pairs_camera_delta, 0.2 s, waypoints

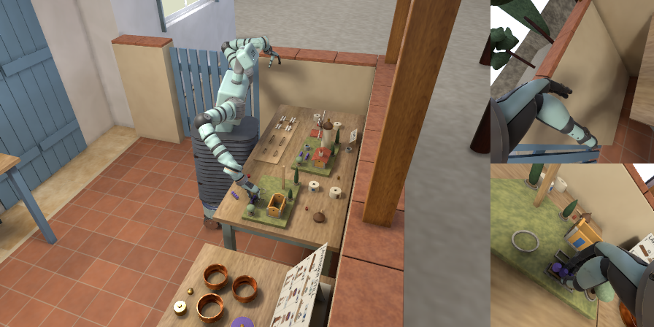R 42 177 1722, 4 77 63, 91 23 -35, 9, tips 12 28 105, 20 49 106, 5 50 105. L 211 -705 2450, 5 79 61, -78 40 -47, 81, tips 13 10 103, 18 -89 104, 3 -90 105. Base. Camera 1231, -4 -80 -60

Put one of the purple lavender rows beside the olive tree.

R: position x=+2 y=+7 z=+5 rotation rx=+1.1 ry=-0.2 rz=-0.6 grip=-9 thumb thumb_x=+1 thumb_y=+11 thumb_z=-3 index index_x=-1 index_y=-7 index_z=-2 middle middle_x=+0 middle_y=-4 middle_z=-2 | L: position x=+0 y=+0 z=+0 rotation rx=+0.0 ry=+0.1 rz=+0.0 | base forward=+0 left=+1 turn_left=+0.0
